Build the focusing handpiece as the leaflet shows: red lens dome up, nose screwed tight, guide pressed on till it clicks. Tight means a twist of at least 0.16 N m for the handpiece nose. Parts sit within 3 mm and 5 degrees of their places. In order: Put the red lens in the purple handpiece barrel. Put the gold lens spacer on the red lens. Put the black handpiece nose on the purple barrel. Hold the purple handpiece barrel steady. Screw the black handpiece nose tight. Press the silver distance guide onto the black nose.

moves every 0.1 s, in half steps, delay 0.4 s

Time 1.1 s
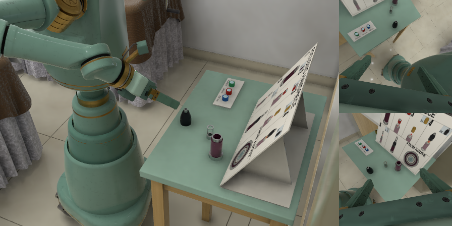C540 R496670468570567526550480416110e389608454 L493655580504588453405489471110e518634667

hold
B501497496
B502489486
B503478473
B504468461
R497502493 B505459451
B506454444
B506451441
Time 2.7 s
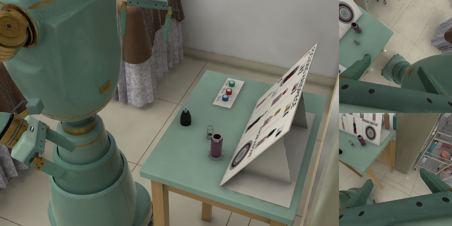C540 R442670406575566500518480404110e337609432 L479656512487588455401489506110e533634586

hold
hold
hold
hold
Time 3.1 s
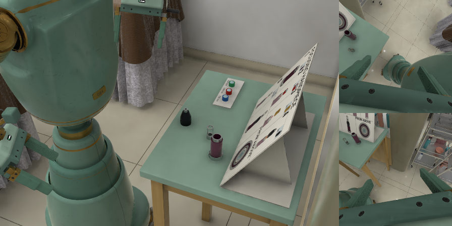C540 R437669404575567498515480403110e333609431 L477656508486588455401489509110e533634580

L503502503500498500460
L514512509504486500460
L531526518510472503460
L560548532516450507464
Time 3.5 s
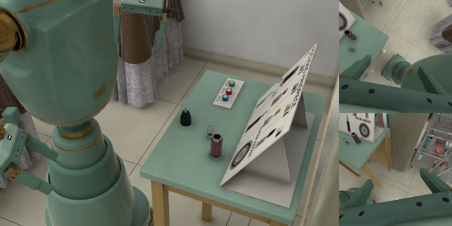C540 R437670403575567498515480403110e333608431 L477656508486588455401489509110e533634580

L583566546521428509500
L591574554523418508500
L591576556525416507500
L593576555524416506500
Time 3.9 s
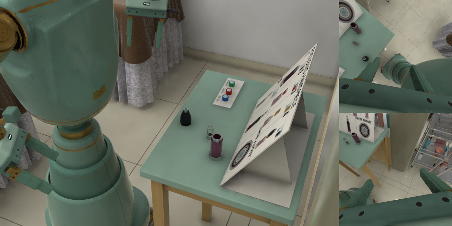C540 R437670403575567498515480403110e333608431 L485662512493591459402486486040e533634587

L592576553520416503500
L593576555516414498500
L593576555512414493500
L596576556510414487500
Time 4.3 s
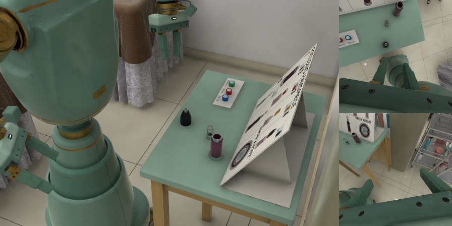C540 R437670403575567498515480403110e333608431 L505679524508597476430488429034e530637602

L595574555508414482500
L595574555507414480500
L591574554505416481500
L574574546505434485500
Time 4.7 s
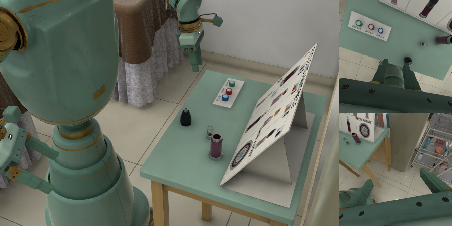C540 R438669403575567498515480403110e333608431 L525696537521598495487498401034e527641610

L557570535504456490500
L537554522501476493500
L519534510
L508516503
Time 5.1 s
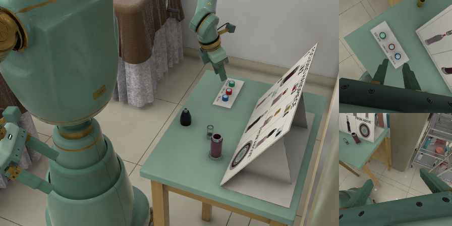C540 R438670403575567498515480403110e333608431 L544712548530594516545501411034e527646610

hold
hold
hold
hold
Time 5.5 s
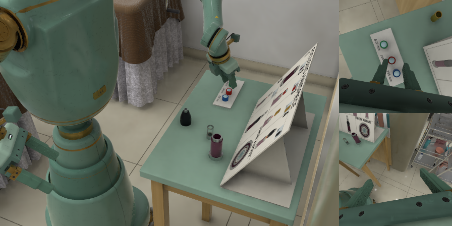C540 R438670403575567498515480403110e333608431 L550721552531593520554500416034e526650610

hold
L497498499
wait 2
L500500500
hold
L501502502
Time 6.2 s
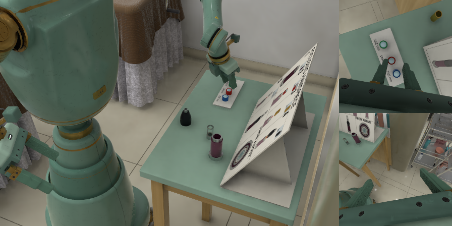C540 R438670403575567498515480403110e333608431 L550721551532593520554500416034e526650610

L501510508
L503520514
L504528516498498501500
L503530514
L501526508
L499520503
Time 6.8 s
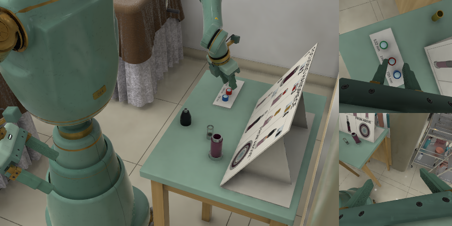C540 R438670403575567498515480403110e333608431 L550723553531593520554500416034e526651610

L498510501
hold
hold
L501500502497500499482
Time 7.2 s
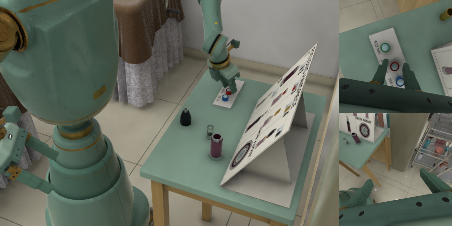C540 R438670403575567498515480403110e333608431 L550729555531593520554500416034e525653611

hold
L500498500500500500500
L499498498500500500493
L500496500
L500480500500504500500
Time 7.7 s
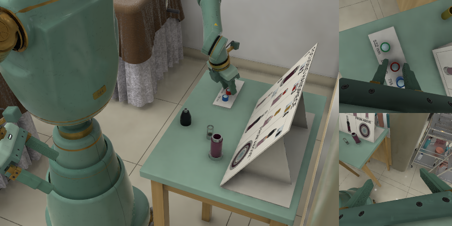C540 R438670403575567498515480403110e333608431 L550730555531593519554498416021e524653612

L499460496500508500500
L493456477500520500504
L489460457502532499500
L484468439502536499500
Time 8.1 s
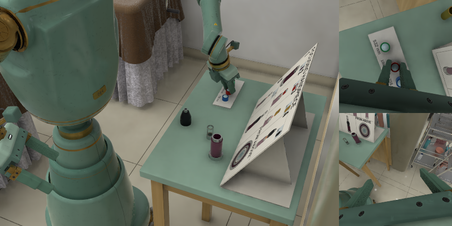C540 R438670403575567498515480403110e333608431 L550729555531593518554498416020e524652612

L482474428500538500500
L479478426499538498500
L478478425499538498500
L479476426498538501500
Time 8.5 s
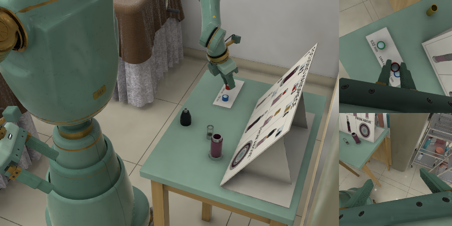C540 R438669403575567498515480403110e333608431 L549720548535593513538499407021e526650609

L479476426498538501500
L479478426499538498500
L478478425499538498500
L478478425497538499500
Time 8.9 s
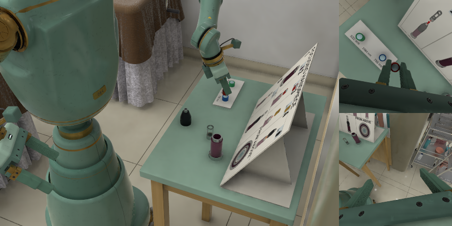C540 R438670403575567498515480403110e333608431 L544715531537593503510499400021e529651600

L477476425497538499500
L477476427499538498500
L477476427500538500500
L477476425498538501500
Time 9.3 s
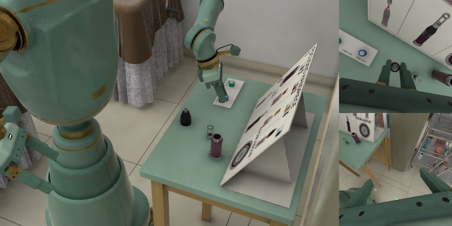C540 R438670403575567498515480403110e333608431 L540710514537593492481499402021e531651589

L477480425497536499500
L477494425497532499500
L478510429497528499500
L484520448498516501500
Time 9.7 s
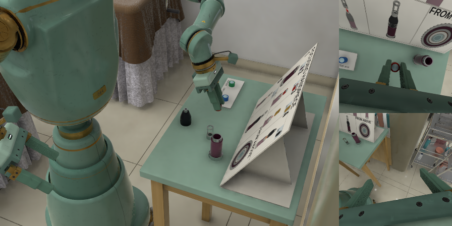C540 R438670403575567498515480403110e333608431 L535705498533593482453499412020e531651577

L491522471
L496514489
L499504498499500498500
hold
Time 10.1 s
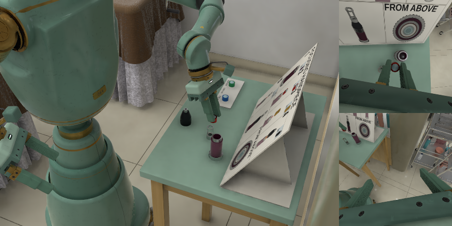C540 R438670403574567498515480403110e333608431 L530705482528592474434499425020e529653566

L499500503
hold
L504502499497500499500
L509504494496500495500
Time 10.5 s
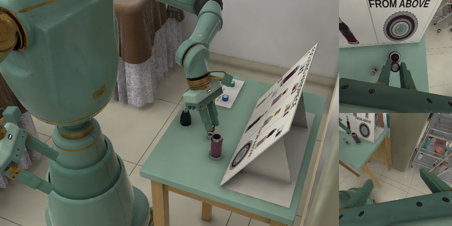C540 R438670403575567498515480403110e333608431 L529708480528592473434499425020e528654565

L510504492494500491500
L508504493493500492500
L509502494493500494500
L509502494493500494500
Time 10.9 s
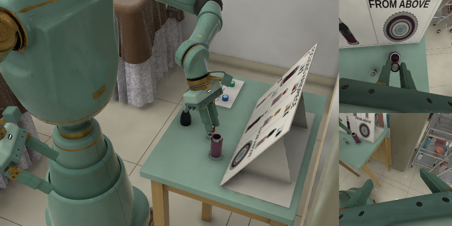C540 R438670403575567498515480403110e333608431 L530708479529591472434498425020e528655565

L508504493493500492500
L508506493494500491500
L507506495496500495500
L504508499
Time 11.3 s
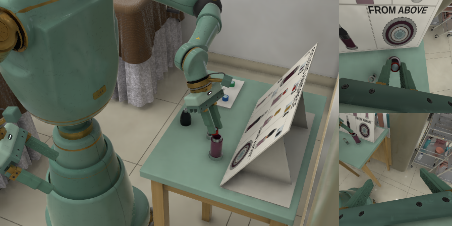C540 R438670403575567498515480403110e333608431 L532709477534588468434498425020e528657566

L499506503
L495504504
L495502504504500505500
L498504501511500511500
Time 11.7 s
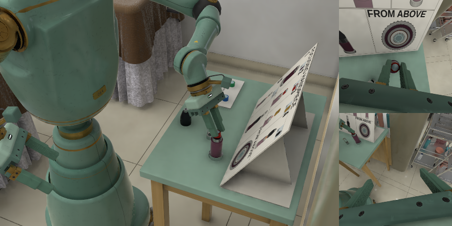C540 R438670403575567498515480403110e333608431 L533711476537586465433498425020e527658566

L501504497512500514500
L503506497513500516500
L502506499512500513500
L500502500507500506500
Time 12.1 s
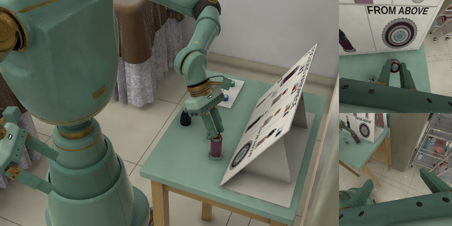C540 R438669403575567498515480403110e333608431 L533712477534588468434499425020e527658565

hold
hold
L500500500500500500515
L500500500500500500510
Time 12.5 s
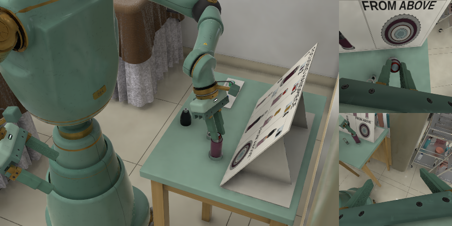C540 R438670403575567498515480403110e333608431 L533713476526593475434499425020e527656562

hold
hold
L499494503500500500507
L496476506
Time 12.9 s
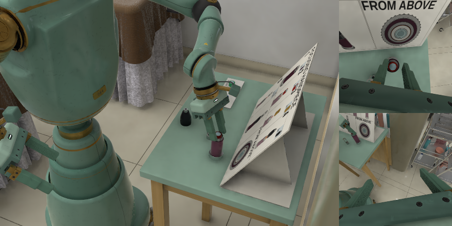C540 R437670403575567498515480403110e333608431 L533713476526593476434499425031e527656561

L504464522499498498500
L529472557499496498500
L551488590497494499500
L561498605497494499500
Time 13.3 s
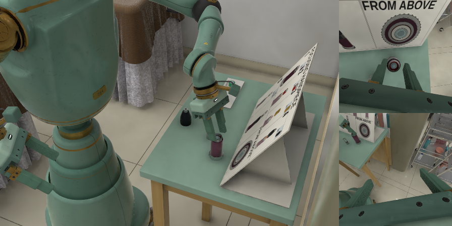C540 R438670403575567498515480403110e333608431 L533711477526593476434499425037e527655562

L563504608499494498500
L563504608500494496500
L563504608499494496500
L563504608499494498500
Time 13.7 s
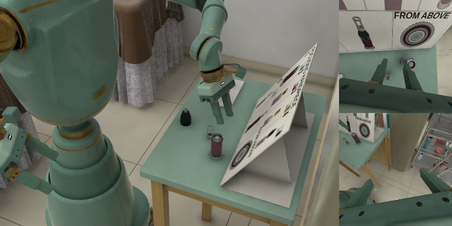C540 R438669403575567498515480403110e333609431 L542707494528593475437498423037e531653579

L566504607499494496500
L571504603499494496500
L578504598499494496500
L587506592499494496500
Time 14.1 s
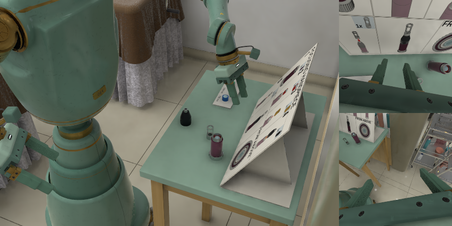C540 R438670403575567498515480403110e333609431 L556708518532592476440499420037e528651602

L592510584499494496500
L598516577499494496500
L594526564499494496500
L574548539
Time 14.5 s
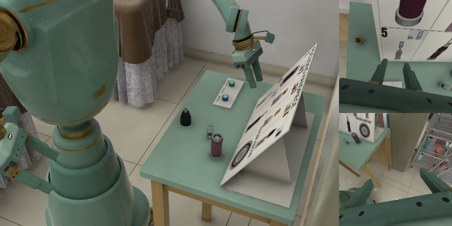C540 R437669403575567498515480403110e333609431 L574710540535591476444500417037e523649617

L548558517499498498500
L525548503499498498500e507516475
L510532498
hold
